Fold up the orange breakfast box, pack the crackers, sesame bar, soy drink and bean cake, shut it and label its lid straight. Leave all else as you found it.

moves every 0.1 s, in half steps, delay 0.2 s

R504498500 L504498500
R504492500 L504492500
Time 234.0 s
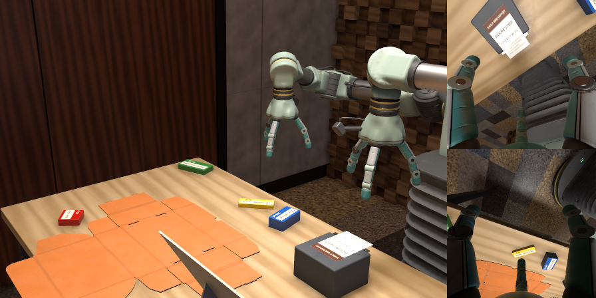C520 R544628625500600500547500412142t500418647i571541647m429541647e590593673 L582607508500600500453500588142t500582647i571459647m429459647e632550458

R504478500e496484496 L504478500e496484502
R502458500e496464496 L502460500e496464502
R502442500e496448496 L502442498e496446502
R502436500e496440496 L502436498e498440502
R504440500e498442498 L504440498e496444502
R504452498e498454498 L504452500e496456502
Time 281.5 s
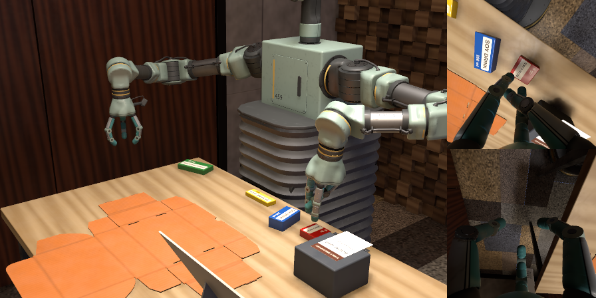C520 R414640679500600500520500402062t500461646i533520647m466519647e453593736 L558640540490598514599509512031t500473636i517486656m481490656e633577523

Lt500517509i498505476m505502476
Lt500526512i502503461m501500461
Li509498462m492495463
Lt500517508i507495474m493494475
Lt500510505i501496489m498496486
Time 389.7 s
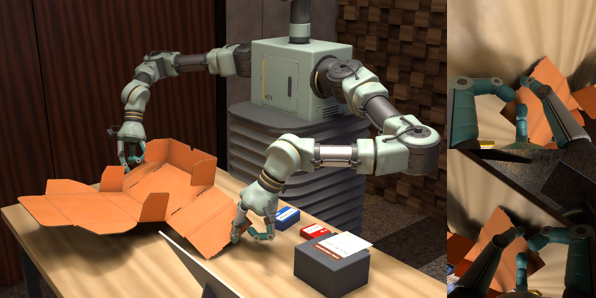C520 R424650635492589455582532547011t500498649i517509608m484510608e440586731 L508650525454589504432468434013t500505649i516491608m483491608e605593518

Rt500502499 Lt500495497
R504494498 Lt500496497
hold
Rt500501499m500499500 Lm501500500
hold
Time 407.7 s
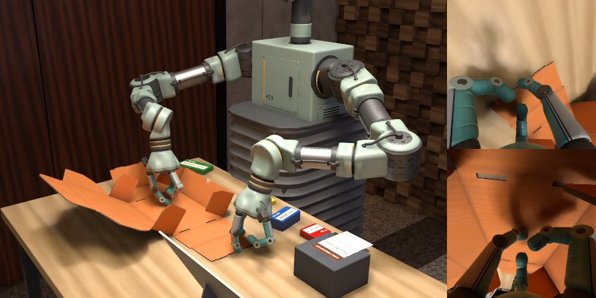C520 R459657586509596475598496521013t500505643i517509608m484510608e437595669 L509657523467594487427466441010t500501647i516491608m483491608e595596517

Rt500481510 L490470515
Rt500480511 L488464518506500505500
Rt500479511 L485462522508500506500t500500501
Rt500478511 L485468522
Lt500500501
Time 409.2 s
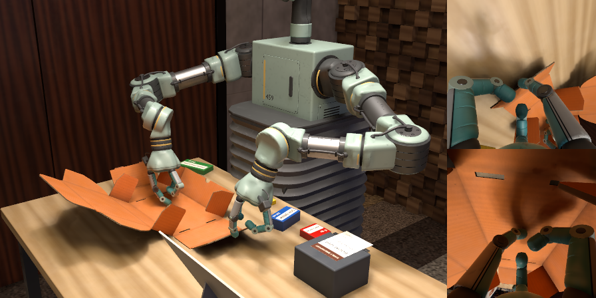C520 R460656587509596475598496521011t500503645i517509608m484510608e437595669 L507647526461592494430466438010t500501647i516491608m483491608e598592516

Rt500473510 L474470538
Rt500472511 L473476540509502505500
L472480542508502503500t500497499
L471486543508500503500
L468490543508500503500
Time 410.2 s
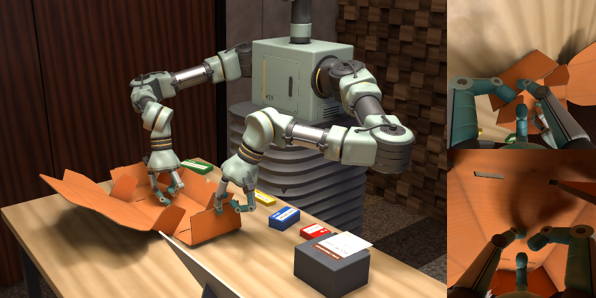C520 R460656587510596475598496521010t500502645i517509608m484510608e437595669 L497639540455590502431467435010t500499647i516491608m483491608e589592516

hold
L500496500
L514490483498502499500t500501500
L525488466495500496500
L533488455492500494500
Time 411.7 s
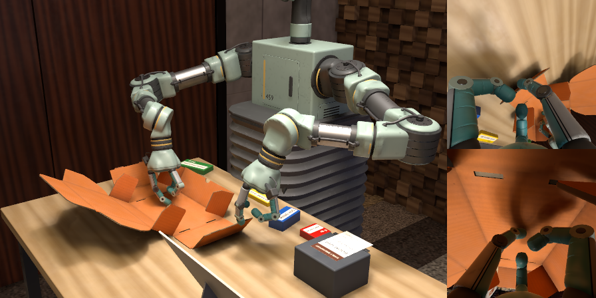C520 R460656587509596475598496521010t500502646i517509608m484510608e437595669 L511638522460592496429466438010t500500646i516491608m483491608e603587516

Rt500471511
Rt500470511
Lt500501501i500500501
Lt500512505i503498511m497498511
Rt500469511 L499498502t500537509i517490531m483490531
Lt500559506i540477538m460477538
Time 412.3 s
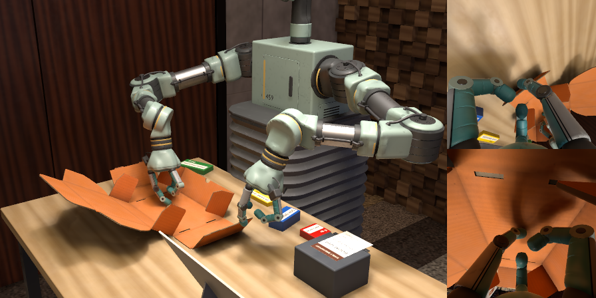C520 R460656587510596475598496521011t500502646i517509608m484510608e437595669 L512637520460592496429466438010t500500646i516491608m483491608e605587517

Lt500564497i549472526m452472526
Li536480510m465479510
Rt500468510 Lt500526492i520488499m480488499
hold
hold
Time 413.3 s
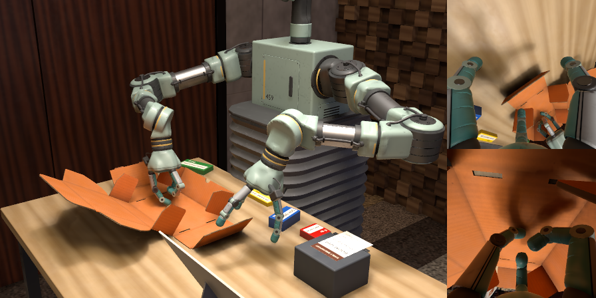C520 R460656587510596475598496521009t500500644i517509608m484510608e437595669 L512638521459591497432467434136t500576647i566462647m434462647e605587517

L495504509520466511500t500496500i491505500m510506500
Rt500474511 L497504508521468512500t500496500i491505500m510506500
L498502509523468510500t500494500i491505500m510506500
Rt500475512 L499500507523468510500t500493500i491506500m510506500
L499498507523468510500t500492500i490506500m510506500
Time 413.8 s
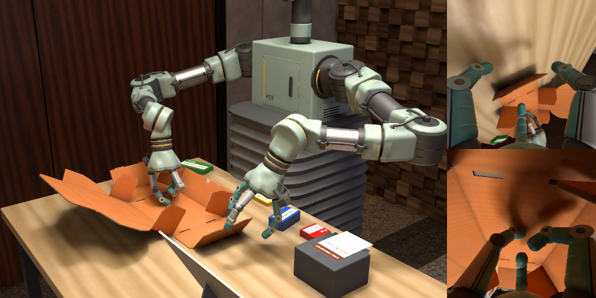C520 R460656587510596475598496521010t500501644i517509608m484510608e437595669 L511639523453588499451473417105t500563647i552470647m449471647e608588517

L498498506523468510500t500492500i490506500m510506500
L499498504523468510500t500492500i490506500m510506500
Rt500473511 L500496503524470509500t500492500i489506500m511506500
L500496503524470509500t500490500i489506500m511506500
L502496504527470508500t500488500i489506500m511506500
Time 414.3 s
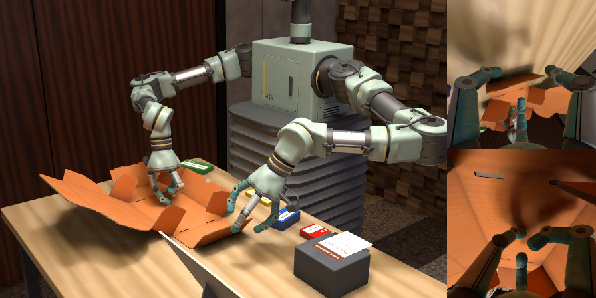C520 R460656587509596475598496521011t500502645i517509608m484510608e437595669 L510639524447585501472484405075t500551647i538478647m464479647e611588518

L500496503527470508500t500488500i489506500m511506500
L502494501527472508500t500487500i490506500m505503500
L502494501527472508500t500487499i494503499m505503499
L502494501528472507500t500487499i496502499
L500494503529472505500t500497499i495503498m507504498
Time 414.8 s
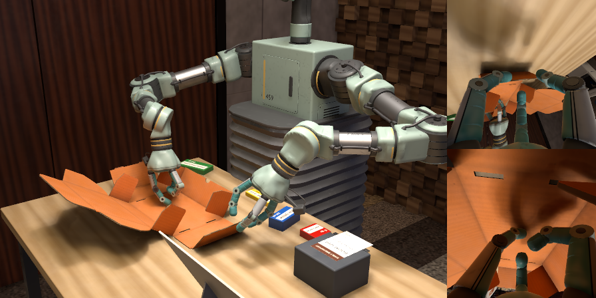C520 R460656587510596475598496521011t500502645i517509608m484510608e437595669 L511638524442581504492499400041t500535647i522487647m479488647e615588519

Rt500472511 L500494503529472505500t500498500i499501500m501501500
L500496503530474504500t500499500i499501500m501501500
L500496503530474504500t500494499i496502498m504502498
L500498503532476502500t500501500i500500501m500499500
L499498504533476501500t500498499i496502499m504502499
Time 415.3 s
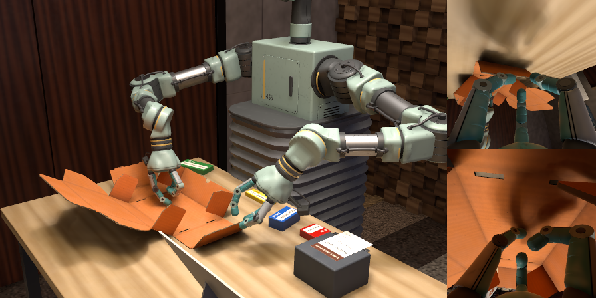C520 R460656587510596475598496521011t500502645i517509608m484510608e437595669 L511637525438578508509517402027t500525646i517490646m483490646e618587520

L499500504533478501500t500499501i503498502m497498502
L498500506534478499500t500497500i498501499m501501500
L498502506532478498500t500499501i503498501m497498501
L497502508534480496500
L495504509535480495500
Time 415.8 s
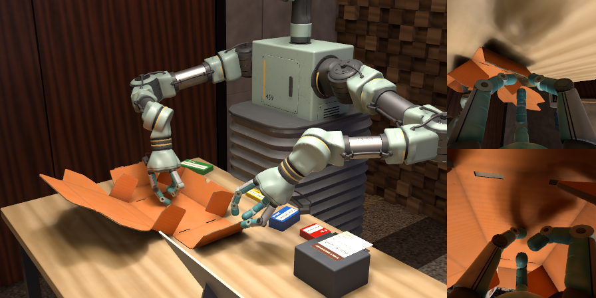C520 R460656587510596475598496521010t500502645i517509608m484510608e437595669 L511637525435574514525539412023t500521646i516490646m484490646e619587521

L495506509536482493500
Rt500471511 L494508511535482492500m499500500
L491510511535484492500
L491510511533484491500
L493506509525490492500
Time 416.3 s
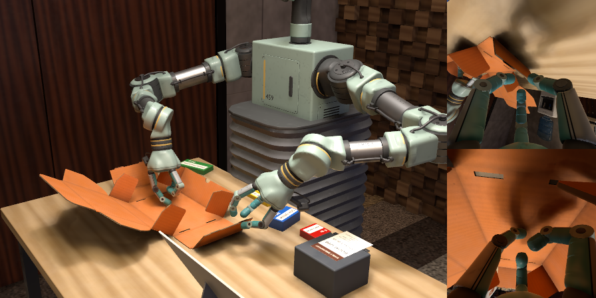C520 R460656587510596475598496521010t500502645i517509608m484510608e437595669 L510638527435572523538557427026t500521647i518489647m482489646e618588520

hold
L498500503
hold
hold
hold
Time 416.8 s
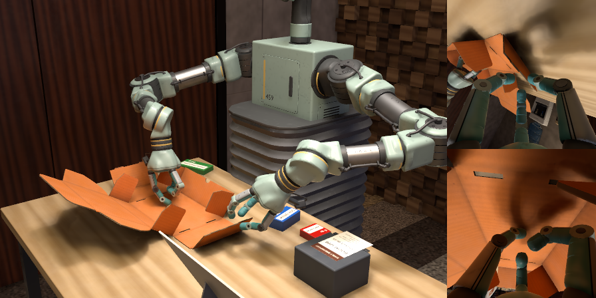C520 R460656587510596475598496521010t500501645i517509608m484510608e437595669 L509639529437571530545565439026t500521647i518489647m482489646e616589520

hold
L497500500
hold
L497500500
L497500500
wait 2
L493510509500498500500t500498499i498502499m502501499
L488520518t500493497i491505496m508505496
L483530525t500498499i498502499m502501499
L482534526502500501500t500494498i492504496m507504497
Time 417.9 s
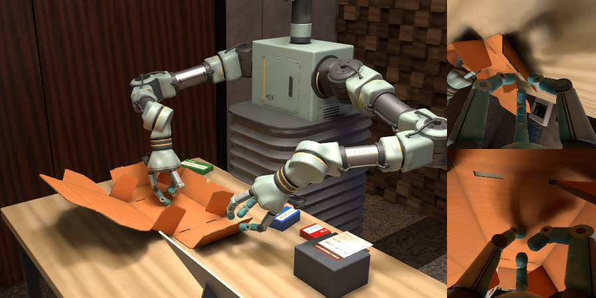C520 R460656587510596475598496521010t500501645i517509608m484510608e437595669 L509640529436571529545565440024t500520646i517490646m482490646e615590520

L480534528t500490496i488507493m512507494
L483532528t500487494i484509491m516509491
L485524522t500504502i504498503m496498503
Lt500503502i504499503m497499503
L494510511500500500500t500500501i501501501m500500501
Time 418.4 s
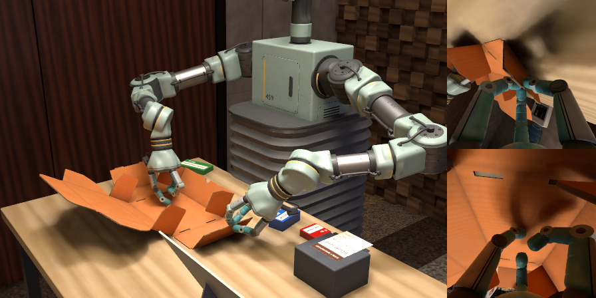C520 R460656587510596475598496521010t500501645i517509608m484510608e437595669 L506647534436571530545566440001t500511642i505496640m493496641e612593520

Lt500494498i495503497m506503497
Lt500489495i488507493m512507493
Lt500489494i488507492m512507492
Lt500489495i488507493m511507493
Li489507493m511507493
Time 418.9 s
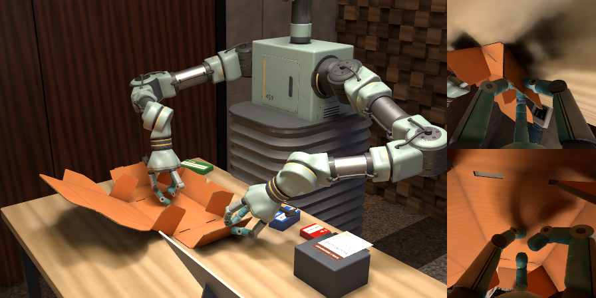C520 R460656587510596475598496521010t500501645i517509608m484510608e437595669 L505648535436571530545566440001t500511644i506496642m494496642e612595520

hold
Li488508493
Rt500472511 Lt500489494m512507492
hold
L498494503498500499500
L491476511489500491500
L484456520480500484500
L478440528470500476500
L474434533466498473500
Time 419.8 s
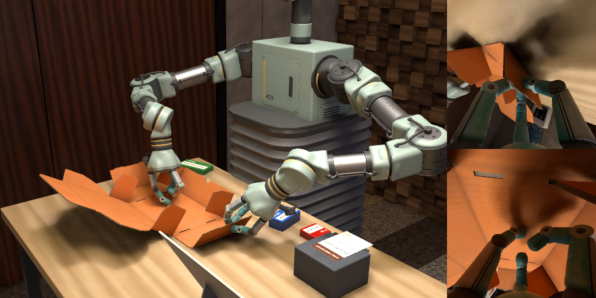C520 R460656587510596475598496521010t500501645i517509608m484510608e437595669 L505648535437572529546565439000t500510644i505496643m494496643e611594519

L470434538463498473500
L468436541463498473500
L464442545463498473500t500488494i488509491m512508492
L461446548464500474500
L458452553464500474500
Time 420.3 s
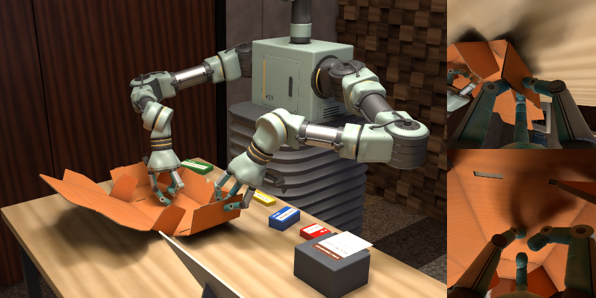C520 R460656587510596475598496521010t500501645i517509608m484510608e437595669 L500636542451587510556539427000t500510644i506496643m494495643e597589516

L455456556464500474500
L453464559463500473500
L451470561463498473500
L450480563464498474500
L453486559466500475500
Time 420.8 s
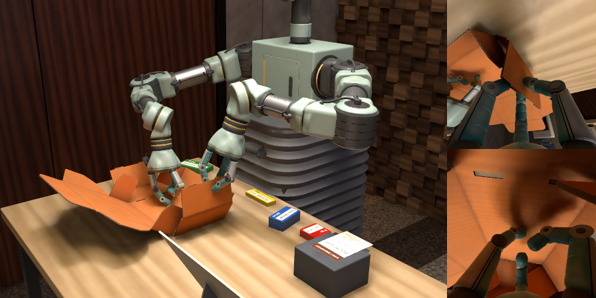C520 R460656587510596475598496521010t500501645i517509608m484510608e437595669 L493628551466594490560514421000t500511645i506497643m494496643e569578516

L463490547472500480500
L476494527
L498496499500500500500
L520498472516500512500t500491495i490507493m509506494
L535502453528500522500t500497499i496502498m503502498
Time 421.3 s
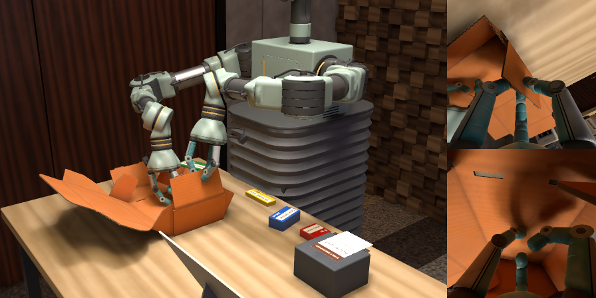C520 R460656587510596475598496521010t500501645i517509608m484510608e437595669 L485626561481593470560487421000t500511645i506497643m495496643e543565526

L541506446534500527500t500501500i501500500m499500500
L541510446539500528500t500502500i502499500m498499500
L538510449540500530500t500500499i500500499m500500499
L535498453538500530500t500500499i500500499m499500499
L531484458536500529500t500505500i506497501m494497501
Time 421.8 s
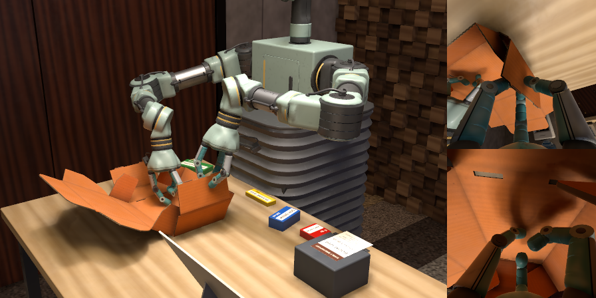C520 R460656587510596475598496521010t500501645i517509608m484510608e437595669 L491627553467594488560511421005t500513645i508496644m493494644e562574518

L526464464533500526500t500513501i514492502m486493502
L521452471530500524500t500514502m485493503
L513460480522500517500t500508501i509494502m490495502
L506474489t500502500
Lt500499500i502499501
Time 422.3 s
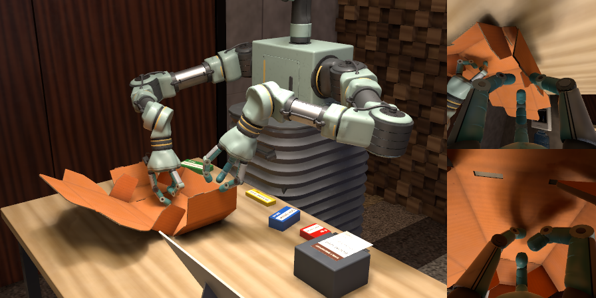C520 R460656587510596475598496521010t500501645i517509608m484510608e437595669 L496623547451587509556539427032t500526646i519489645m480488645e587582514

hold
hold
hold
R502504504 L484492513506492499500t500495500i496502500m503502500
R502480504501502498500 L470484525514484498500
R495462503498512493500 L456484536518478497500t500495500i496502500
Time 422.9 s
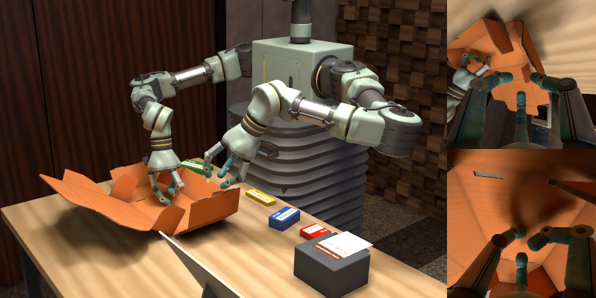C520 R460656587510596475598496521010t500501645i517509608m484510608e437595669 L497620546448585513555544429035t500526646i522487646m478487646e592582515

R485448506493524487500t500478508 L451492543521474493500t500495500i496502500m503502500
R480448509486542473500t500485503e490504548 L449502544521474493500t500496500i496502500
R474448513481558459500t500512496 L453512547519474492500t500495500i496503500m503502501
R470454515479568450500t500520493 L455520546517476491500t500495500i496503500m503502500
R465458515482570442500 L455526544517478491500t500495500i496503500m504502500
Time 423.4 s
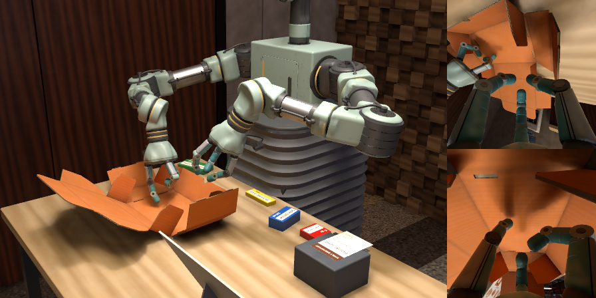C520 R458649587514594470599487508028t500472656i517509608m484510608e436594672 L488620552449585515566550444022t500518646i516491647m482490646e582581515

R462460516483570438500t500514494 L456532542516480490500t500495500i496502500m504503500
R461460517487568433500t500509496 L458536540516480490500t500495500i495502500m504502500
R462460518489564430500 L460538540513480490500t500495500i495502500m504502500
R461460520492562427500t500503499 L460538540513480490500t500495500i495503500m504502500
R461460520494558424500 L462540541512480489500t500495500i495503500m504503500
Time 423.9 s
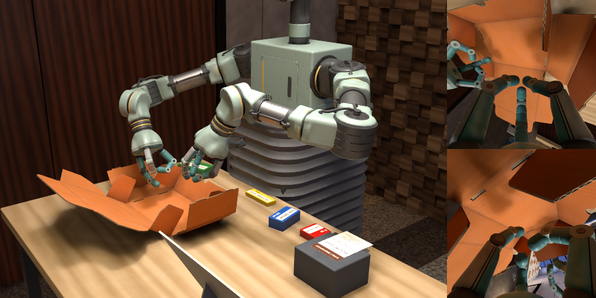C520 R453642589529582451584453471011t500497648i517509608m484510608e436602687 L480625559452586518576550458010t500511647i511494647m487492647e570583516

R461460520497554421500 L462540541512480489500i495503500m504503500
R461460520499550418500 L463540540512480489500m504503500
R462462519503546416500 L463538540512480489500m505503500
R462462519505540414500 L463538540510480487500t500497498i495504497m503501498
R461464517507536411500 L464538543510482487500t500494497i493505495m505503496
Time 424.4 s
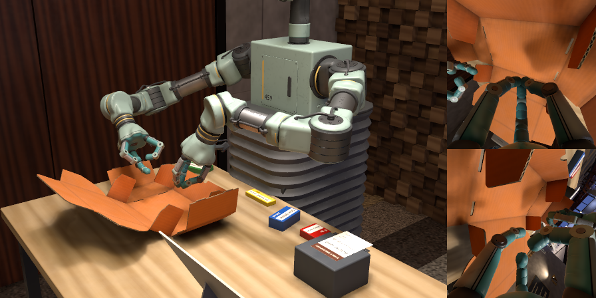C520 R445633592545559433527419447009t500500646i517509608m484510608e438610697 L472634568457588519585547475000t500507648i506495649m492495647e558587520

R461464517508532409500 L462536544510480487500i493505496m505503497
R460464514511528409500 L462534544510480487500i493505496m505503497
R462464513511524409500 L461532546511478486500
R462464513512518408500 L461528546510478485500
R461466510515514407500 L461522548510476485500i493504496
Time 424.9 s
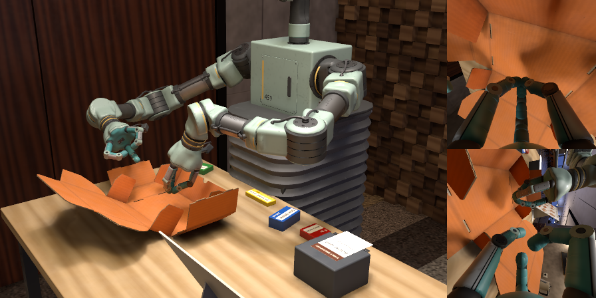C520 R437626595556532424466425443009t500500646i517509608m484510608e441615700 L464641576462591520591540490000t500506647i506496648m492496647e546590525

R461468510515510410500 L463516550508476486500
R472476506511506435500 L473508537506482489500t500495497i494504496
hold
hold
Lt500496498
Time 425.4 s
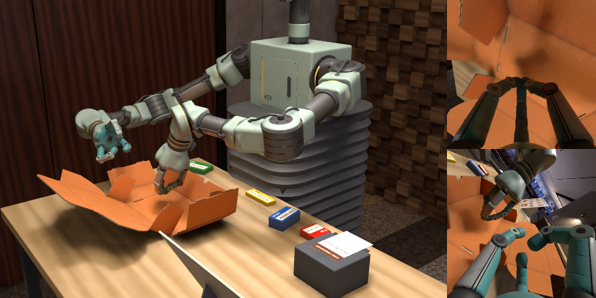C520 R429619597561506421428462442009t500500646i517509608m484510608e442618696 L457646585468593520595531505000t500506647i506495648m492496647e534590533

hold
Li494503497
R503496500500500500500
hold
L504496501
L506496499
R504498501
Lt500496498
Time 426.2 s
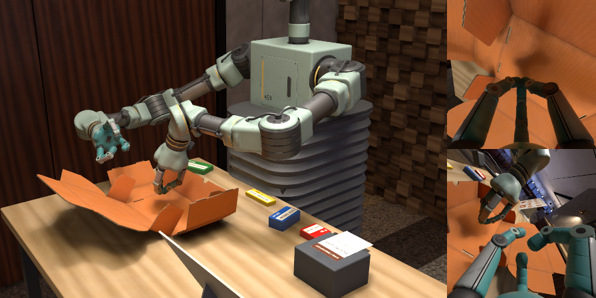C520 R429619597561504420426465442009t500500646i517509608m484510608e442618695 L456646585469593520595531506000t500506647i506495648m493496647e533590534

hold
Lt500497498i495503497
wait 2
Rt500496502i501501504m499500504
Rt500476507i508505521m491504521
Rt500451508i529517537m471516537 Li495502497
Rt500434501i543525534m457525534
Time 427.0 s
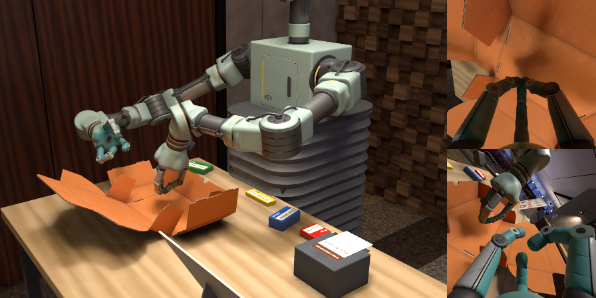C520 R429619597561504420426465442009t500500647i517509608m484510608e442618695 L457646585469593520595531506000t500507647i506496648m493496647e533590533

Rt500442494i546526518m455527517
Rt500463491
Ri514508498m485508498
Lt500497498
hold
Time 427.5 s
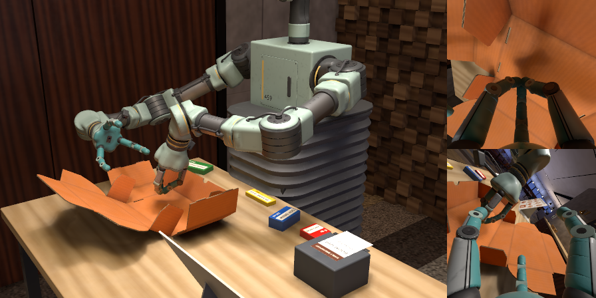C520 R429619597561504420426465442137t500423649i567538648m434538648e442618695 L457646585469593520595531506000t500507647i506495647m493496647e533590533

R506498492 L501508498500498500500
R512504479 L495528496
R517510465500498500500 L494546495
R521514458 L492554494502498501500
R521520461500498500500t500501500i499500500m501500500 L495552496
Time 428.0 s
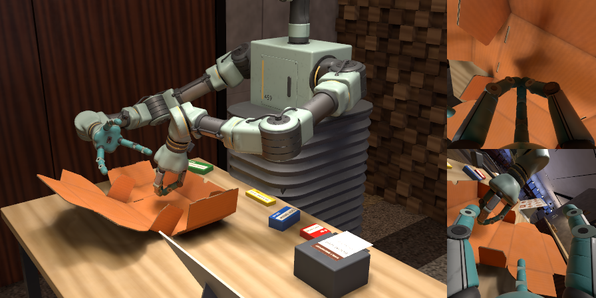C520 R430619595561504420426465442142t500418646i571541646m428541646e442618695 L456648585469593520595531507000t500507646i506495647m493496646e533591534

R516526470 L498548499
R515528484501500498500 L500536500
R517524498504500495500
R521516509 L503518500t500488494i483510488m516510490
R521508512501500498500 Lt500479486i471518475m527517477
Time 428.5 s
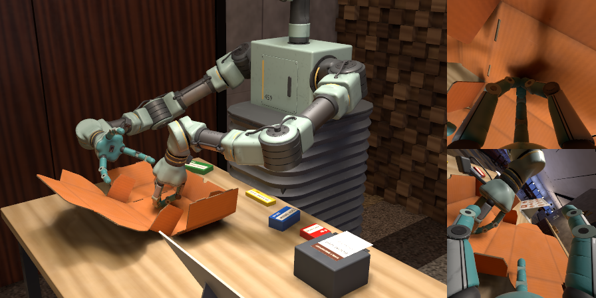C520 R433624589561504421427465441142t500419646i570540647m430541647e443620689 L455656584468592520595531508000t500505645i506495647m493495646e534597535

R522500515499500502500 Lt500474482i466521467m532520470
R525496517496500505500
R523492519495500506500
R525492520495500506500 Li467522468
R523494519496500505500
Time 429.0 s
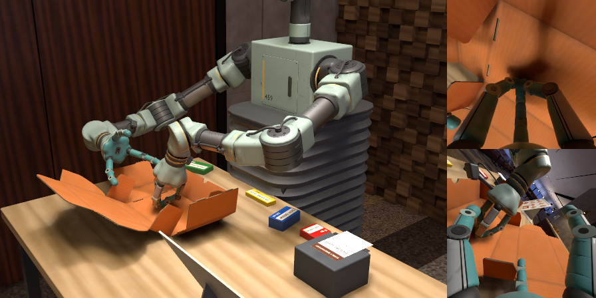C520 R437626592561504421427465441142t500419646i570540647m430541647e445623693 L455656584467592520595532508000t500503644i504494646m494495645e534598535

R523494519496500505500e511514522 Lt500475483
R523496519 Le497516508
R526496518m500499500
R526498518499498502500t500499500i501501500m499500500
R525498517m499499500
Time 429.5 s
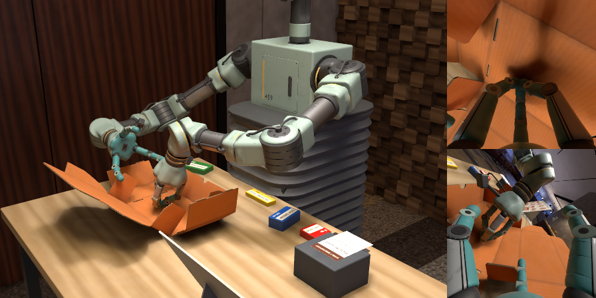C520 R441625595561504421428461442142t500419646i570540647m430541646e447625698 L455656584467592520595532508000t500502644i505494647m494494645e534598535

R522500517499500502500
R523502516498500503500
R522502515496500505500
R519504515493500505500
R517506514494500508500t500502500i499499500m501498500
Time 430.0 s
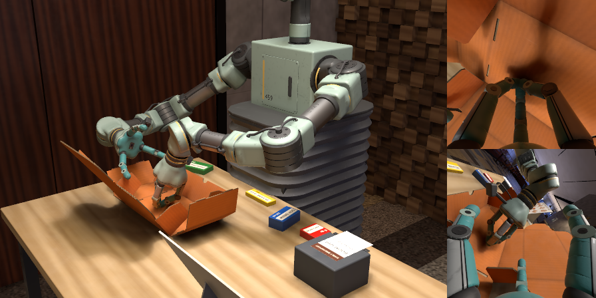C520 R446625599561504421429459443142t500418646i571541646m429542646e448627703 L455656584467592520595532508000t500502644i505494647m494494645e534599535

R517510514493500509500
R515510510493500509500
hold
hold
Rm498499500
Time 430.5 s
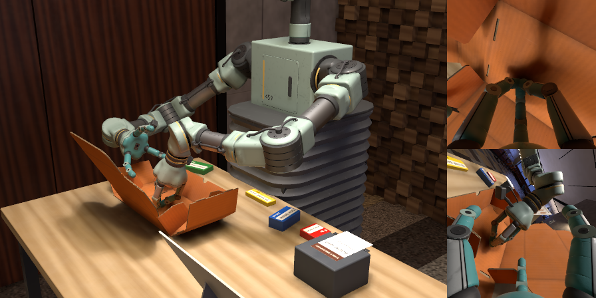C520 R449626601561504421431453445142t500420646i570540647m431541647e450629707 L455656584467592520595532508000t500502644i505494647m494494645e534599535

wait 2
R505502504499500502500m498498500
R508504506499500504500
R508506509498500506500
R508506509498500506500t500503500i497498500m501497499
R508506506t500506502i493496503m505496502
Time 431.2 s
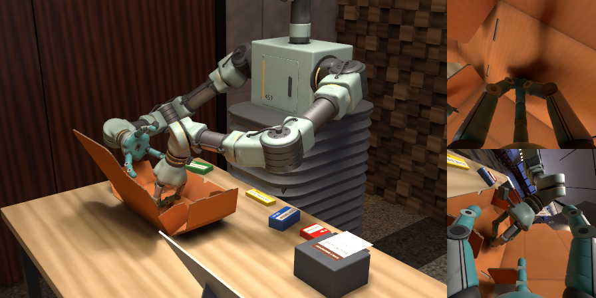C520 R450627602561504421432451445142t500420646i570540647m431540647e451629708 L455656584467592520595532508000t500502644i505494647m494494645e534599535

R505506504500500503500t500516504i481489505m518489505
R503504500503500502500t500528504i465480504m534480504
R501504498t500532502i458476499m542476500
R500502497504500501500t500525498i466481495m534481495
R501504498506500502500t500517495i480488491m521488491
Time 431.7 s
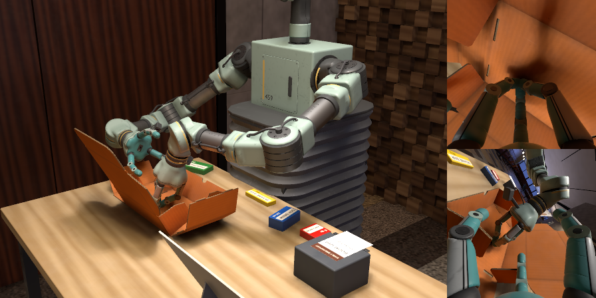C520 R451629603561505421434448446107t500436650i552530651m447530651e451630710 L455656584467592520595532508000t500502644i505494647m494494645e534599535

Rt500489496i523513497m478513496
R501502498506500502500t500490498i522512500m479512499
R500502497t500483500i527515501m473515501
R500502497504500501500t500503500i503502500m497502500
R498504499504500501500t500496500i505503500m494503500
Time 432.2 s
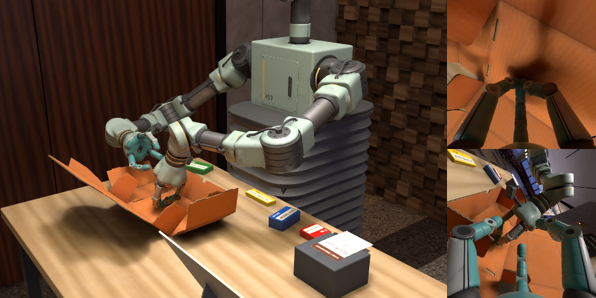C520 R451630603561508421434449444061t500455647i531518647m470518647e451629710 L455656584467592520595532508000t500502644i505494647m494494645e534599535

R500506500506500502500t500494500i504502500m496502500
R500506500t500485500i509505500m491505500
R501508498506500502500t500492500i502501500m498501500
Rt500490499i502502500m498501500
R501512498505500504500t500497499i498499500m501499500
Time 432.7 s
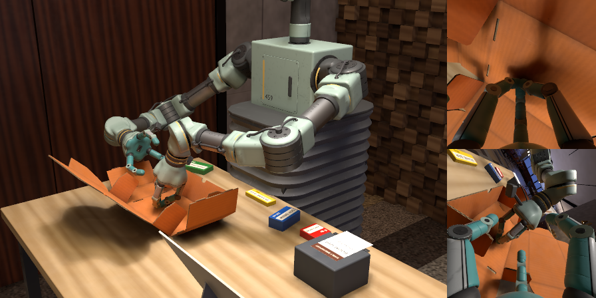C520 R450630602561511421435451443091t500448647i547527647m453527647e450628709 L455656584467592520595532508000t500502644i505494647m494494645e534599535

R501514498t500498500
R501516498503500505500t500501500i497498500m503498500
Rt500502500i496498500m505497500
R503516500503500505500t500509499i487492499m515492499
R503516500505500504500t500517496i475486495m525486495
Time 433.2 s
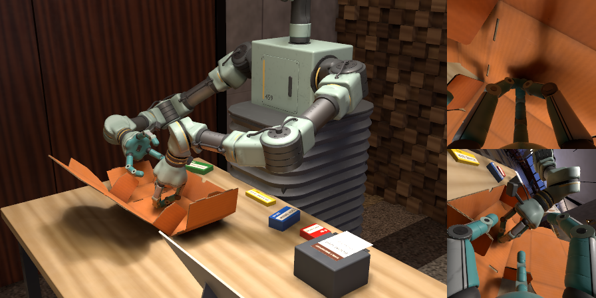C520 R450630602561515422435453440094t500447647i549528647m451528647e449626709 L455656584467592520595532508000t500502644i505494647m494494645e534599535

R503514500505500504500t500517496i475486494m525486494
R501510498505502504500t500490501i505503501m494503501
R501506498t500487503i510506503m489506503
R501506498505500504500t500481503i514508503m486508503
R503512500505500504500t500488502i503502500m497502500
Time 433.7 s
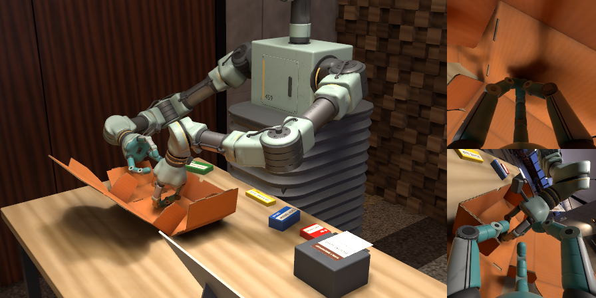C520 R450633602561519423436454439045t500468644i525515643m475515643e448626709 L455656584467592520595532508000t500502644i505494647m494494645e534599535

R503516500505500504500t500488502i501500500m499500500 Li466523467
R503518500505500504500t500496501i497498500m503499500
R504520501503500505500t500503500i495497500m505497500
R504520501503500505500t500509498i488493498m512493498
R504518501503500505500t500514496i480488494m520488494
